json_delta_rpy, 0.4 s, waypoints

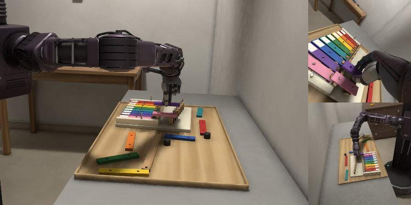R 416 -409 93, 0 0 -100, 90 44 0, 17, tips 12 23 105, 20 53 106, 5 54 106, -9 36 47, -18 35 42. Base. Camera -532 -981 401, 80 53 -27, 56 -83 4

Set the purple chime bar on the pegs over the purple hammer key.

{"arm": {"position": {"x": 0.0, "y": 0.0, "z": -12.0}, "rotation": {"roll": 0.1, "pitch": 0.0, "yaw": -0.1}, "grip": 0.04, "thumb": {"thumb_x": 1.2, "thumb_y": 12.8, "thumb_z": -3.5}, "index": {"index_x": -0.8, "index_y": -6.1, "index_z": -1.8}, "middle": {"middle_x": -0.2, "middle_y": -5.4, "middle_z": -2.0}, "ring": {"ring_x": -0.2, "ring_y": 0.2, "ring_z": 0.0}, "little": {"little_x": 0.5, "little_y": -0.5, "little_z": 0.3}}, "base": {"forward": -0.1, "left": 0.0, "turn_left": 0.0}}
